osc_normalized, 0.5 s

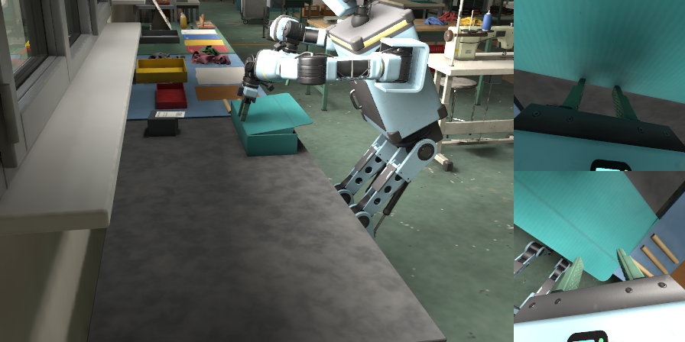R 399 -126 194, 26 1 -97, 78 -59 20, 62. L 586 43 97, 26 0 -97, 1 100 0, 49. Base. Camera 893 1990 710, -17 -90 -40, -98 18 2

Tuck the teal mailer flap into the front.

[-0.082, 0.184, -0.049, 0.136, -0.029, -0.437, -0.12, 0.000, 0.000, 0.000, 0.000, 0.000, 0.000, 0.10, 0.000, 0.000, 0.000]
